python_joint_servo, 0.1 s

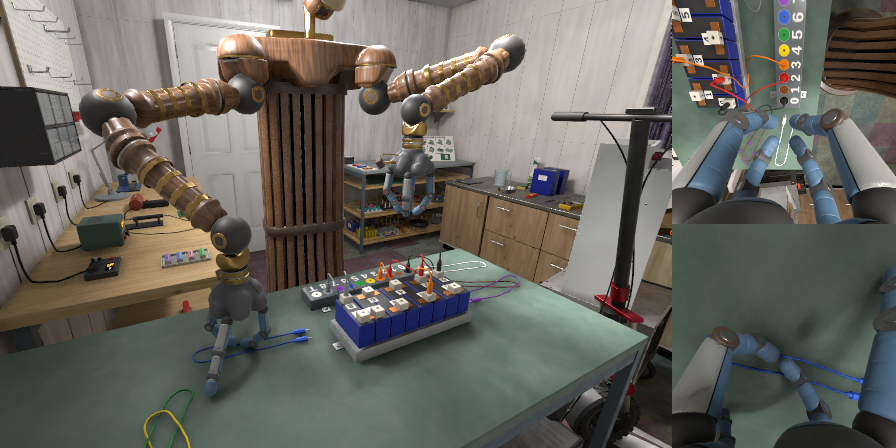R joints 54 85 -125 99 78 -57 -12, 625 -347 1, 0 0 -100, 47 88 -1, 8, tips 0 -22 161, 146 0 157, 0 6 163, -146 0 157. L joints 49 108 -107 136 90 -65 135, 480 170 250, 1 0 -100, -62 -78 0, 30, tips 0 25 179, 25 0 179, 0 -24 179, -25 0 179. Torso joints 440. Base. Camera 1296 -360 529, -89 33 -33, 34 94 1
right.servo_j([0.938, 1.492, -2.176, 1.722, 1.369, -0.992, -0.208])
right.gripper.move(0.008)
right.move_thumb(0.000, -0.022, 0.161)
right.move_index(0.146, 0.000, 0.157)
right.move_middle(0.000, 0.006, 0.163)
right.move_ring(-0.146, 0.000, 0.157)
left.servo_j([0.860, 1.884, -1.866, 2.370, 1.578, -1.142, 2.365])
left.gripper.move(0.030)
left.move_thumb(0.000, 0.025, 0.179)
left.move_index(0.025, 0.000, 0.179)
left.move_middle(0.000, -0.024, 0.179)
left.move_ring(-0.025, 0.000, 0.179)
torso.move(0.440)
base.move(0.000, 0.000, 0.000)

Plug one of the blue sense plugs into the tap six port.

right.servo_j([0.939, 1.488, -2.177, 1.719, 1.369, -0.989, -0.212])
right.move_thumb(0.000, -0.022, 0.162)
right.move_middle(0.000, 0.003, 0.161)
right.move_ring(-0.145, 0.000, 0.159)
left.servo_j([0.859, 1.884, -1.865, 2.369, 1.579, -1.142, 2.364])
left.move_thumb(0.000, 0.025, 0.178)
left.move_middle(0.000, -0.025, 0.179)
